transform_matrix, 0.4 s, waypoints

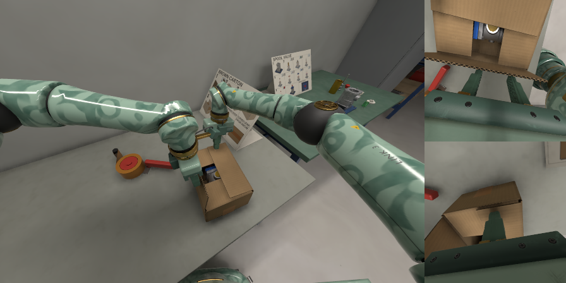R 557 -43 130, -20 8 -98, 27 -95 -14, 0. L 391 39 184, 2 -8 -100, -96 -28 0, 50. Base. Head -3 46. Camera 156 -5 571, 70 -4 -72, -5 -100 0
right matrix: 0.940 0.274 -0.205 0.557 0.295 -0.952 0.080 -0.043 -0.173 -0.135 -0.976 0.130; gripper: 0.000
left matrix: 0.275 -0.961 0.024 0.391 -0.958 -0.276 -0.082 0.039 0.085 -0.001 -0.996 0.184; gripper: 0.050
base: 0.000 0.000 0.000
head: -0.054 0.800

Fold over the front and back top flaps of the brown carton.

right matrix: 0.939 0.274 -0.209 0.556 0.296 -0.951 0.083 -0.042 -0.176 -0.140 -0.974 0.128
left matrix: 0.276 -0.960 0.047 0.404 -0.947 -0.280 -0.161 -0.005 0.167 0.000 -0.986 0.160
